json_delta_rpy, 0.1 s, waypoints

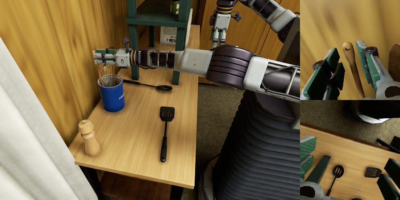R 384 -195 1144, 0 0 -100, 0 100 0, 112. L 903 -7 1121, 99 10 -3, 10 -99 -5, 34. Camera 510 714 1514, 16 -75 -64, -98 -21 0

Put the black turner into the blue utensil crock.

{"right": {"position": {"x": 0.0, "y": -0.2, "z": -0.3}, "rotation": {"roll": -0.1, "pitch": -0.1, "yaw": 0.0}}, "left": {"position": {"x": -28.3, "y": -3.2, "z": 13.5}, "rotation": {"roll": 0.0, "pitch": 0.0, "yaw": -0.1}}}
